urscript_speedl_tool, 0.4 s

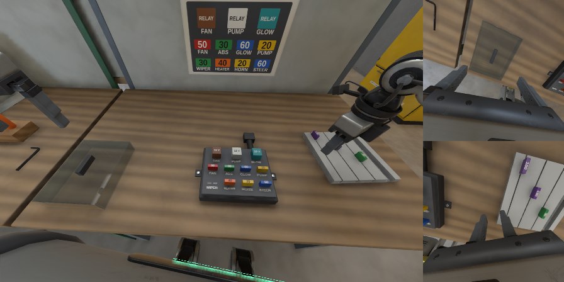R 340 317 245, -1 100 0, 90 0 45, 29. L -370 194 214, 0 100 0, 99 0 10, 110. Base. Head 9 50. Camera 418, 0 76 65, 100 0 0

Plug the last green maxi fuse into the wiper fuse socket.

speedl(in_tool([-0.075, 0.215, 0.007, 0.00, -0.01, 0.73]), a=5) # right
rq_move(188) # right
speedl(in_tool([0.000, 0.000, 0.000, 0.00, 0.00, 0.00]), a=5) # left
rq_move(0) # left
set_base([0.000, 0.000, 0.000])
set_head([0.00, 0.00])
